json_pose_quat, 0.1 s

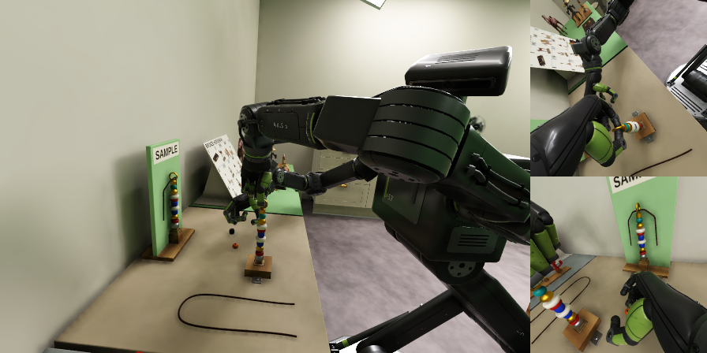R 509 -69 76, -8 77 -64, 99 10 0, 25, tips 16 19 107, 16 75 108, 6 44 74, -10 40 66, -22 39 60. L 468 29 173, 2 28 -96, 6 96 28, 0, tips 18 -39 105, 20 -50 105, 6 -44 67, -10 -40 60, -21 -40 54. Base. Camera 494 584 408, -5 -96 -26, -100 4 6
{"right": {"position": [0.509, -0.069, 0.076], "rotation": [0.316, -0.605, -0.672, -0.287], "gripper": 0.025, "thumb": [0.016, 0.019, 0.107], "index": [0.016, 0.075, 0.108], "middle": [0.006, 0.044, 0.074], "ring": [-0.010, 0.040, 0.066], "little": [-0.022, 0.039, 0.060]}, "left": {"position": [0.468, 0.029, 0.173], "rotation": [0.005, 0.032, 0.989, 0.141], "gripper": 0.000, "thumb": [0.018, -0.039, 0.105], "index": [0.020, -0.050, 0.105], "middle": [0.006, -0.044, 0.067], "ring": [-0.010, -0.040, 0.060], "little": [-0.021, -0.040, 0.054]}, "base": [0.000, 0.000, 0.000]}

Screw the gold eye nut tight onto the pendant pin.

{"left": {"position": [0.467, 0.027, 0.172], "rotation": [0.039, 0.279, 0.950, 0.135], "thumb": [0.019, -0.049, 0.100], "index": [0.021, -0.043, 0.102], "middle": [0.006, -0.044, 0.064], "ring": [-0.010, -0.041, 0.057], "little": [-0.021, -0.041, 0.052]}}
